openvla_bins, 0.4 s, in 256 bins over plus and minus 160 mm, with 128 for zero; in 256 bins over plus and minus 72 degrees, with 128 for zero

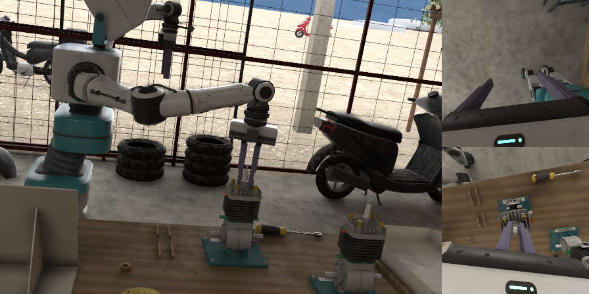R 69 94 1368, -15 96 25, 98 18 -9, 20. L -230 -304 2000, -14 96 24, 18 26 -95, 128. Base. Camera 638, 14 -96 -24

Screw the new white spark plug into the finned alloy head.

128 128 128 118 197 145 59 128 128 128 128 128 128 255 128 128 128
